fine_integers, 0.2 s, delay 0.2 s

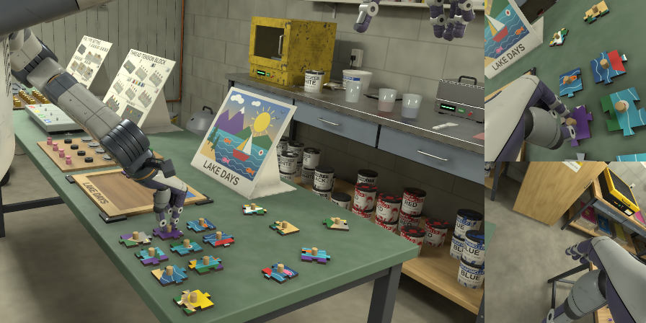R 607 -13 468, 0 0 -100, 100 0 0, 96, tips 15 -12 123, 21 106 124, 4 106 125, -13 107 122, -28 104 102. L 369 370 21, 0 0 -100, -82 -57 0, 3, tips 15 -31 125, 16 -55 126, 7 -44 74, -10 -40 66, -21 -39 59. Camera 247 -568 478, 27 91 -31, 96 -26 7
60722,-1342,46842,-22207,-22210,5,9600,1496,-1202,12307,2111,10563,12424,395,10632,12533,-1254,10667,12163,-2811,10436,10223,36892,37008,2132,27872,-14482,-8,285,1474,-3127,12504,1615,-5469,12644,660,-4356,7409,-967,-4031,6606,-2114,-3888,5947

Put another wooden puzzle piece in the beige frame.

60719,-1343,46854,-22211,-22206,5,9600,1492,-1200,12307,2112,10562,12425,393,10631,12533,-1256,10665,12164,-2813,10435,10223,36701,39184,5372,27874,-14481,-4,0,1668,-4757,12012,1815,-4369,12144,660,-4363,6926,-964,-4029,6134,-2028,-3994,5511
